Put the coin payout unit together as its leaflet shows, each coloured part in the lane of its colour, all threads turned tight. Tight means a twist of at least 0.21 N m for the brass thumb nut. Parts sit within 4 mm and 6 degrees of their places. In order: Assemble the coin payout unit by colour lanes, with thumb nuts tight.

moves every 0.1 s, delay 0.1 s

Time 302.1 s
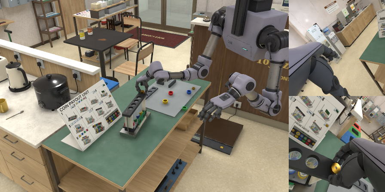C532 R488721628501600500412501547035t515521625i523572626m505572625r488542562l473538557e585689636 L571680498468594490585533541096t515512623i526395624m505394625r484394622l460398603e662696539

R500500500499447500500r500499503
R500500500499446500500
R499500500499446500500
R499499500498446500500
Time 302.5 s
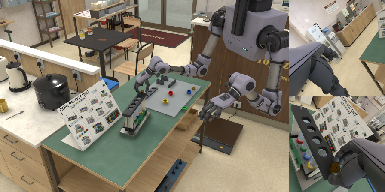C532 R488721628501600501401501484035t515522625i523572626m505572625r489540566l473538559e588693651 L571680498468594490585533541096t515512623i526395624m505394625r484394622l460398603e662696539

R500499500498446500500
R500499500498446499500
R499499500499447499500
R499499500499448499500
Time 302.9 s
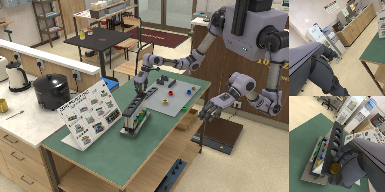C532 R488721628500600501448501415035t515522625i523572626m505572625r489540566l473538559e578688667 L571680498468594490585533541096t515512623i526395624m505394625r484394622l460398603e662696539

R500499500498455499500
R500499500498466498500
R500499500499480498500
R500499500500492499500
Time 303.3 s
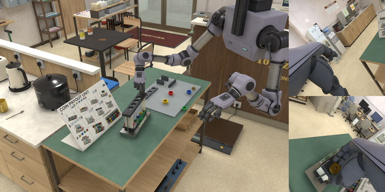C532 R488721628500600500503500400035t515522625i523572626m505572625r489540566l473538559e564680667 L571680498468594489585533541096t515512623i526395624m505394625r484394622l460398603e662696539

hold
hold
R499500500500502500500t500502500i500497500m500498500
R499500500500503500500t500506500i499494500m500495500
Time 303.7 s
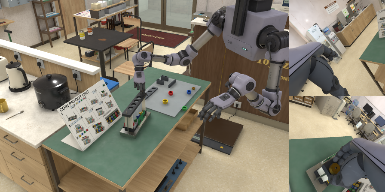C532 R488720628500600500506500400035t515522625i523572626m505572625r489540566l473538559e562679666 L571680498468594490585533541096t515512623i526395624m505394625r484394622l460398603e662696539

R500500500500505500500t500509500m500492500
R500500500500508500500t500505500i499494500m500495500
R501501500500517500500t500499500i499494500m500495500
R500501500500527500500t501503499i500498499m500499500
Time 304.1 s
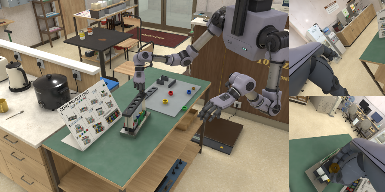C532 R488720628500600500496500400024t515527625i522566626m505565625r489540566l473538559e563680667 L571680498468594490585533541096t515512623i526395624m505394625r484394622l460398603e662696539

R501501500500538500500t501510497i500496498m500497498r500500498l500500499
R500500500500547500500t501516496i500495498m500496498r500500497l500500497
R500500500500550500500t502515496i499493498m500495498r500500497
R500500499500551501500i499492498r500500497l500500498
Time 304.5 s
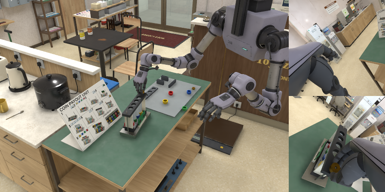C532 R488721628501600500444501417021t514529624i522565625m505564625r489540564l473538557e574687669 L571680498468594490585533541096t515512623i526395624m505394625r484394622l460398603e662696539

R500500499501552501500m500494498r500500497l500500498
R500500499501553501500r500500497l500500498
R499500499501552500500r500500497l500500498
R499500499501552500500
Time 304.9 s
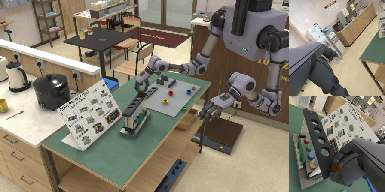C532 R488721628500600499403500476020t515529624i522565625m505563625r489541560l473538555e586693656 L571680498468594490585533541096t515512623i526395624m505394625r484394622l460398603e662696539

R499500499501552500500r500501497l500501498
R500500500502551500500
R500500499502552500500
R499500499501552499500r500501499l500501498
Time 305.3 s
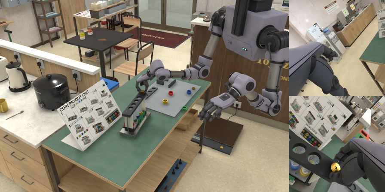C532 R488721628500600499412500548020t515529624i522565625m505563625r488541557l473539553e588691640 L571680498468594489585533541096t515512623i526395624m505394625r484394622l460398603e662696539

R499500500501551499500
R499500500501553499500
R500499500501552499500
R500499500501551499500
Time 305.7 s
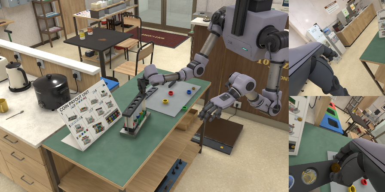C532 R488721627500600499466500594020t514529624i522564625m505563625r488542556l472539551e576682630 L571680498468594489585534541096t515512623i526395624m505394625r484394622l460398603e662696539

R500499500501544499500
R500499500501534499500
R500499500500520499500
hold
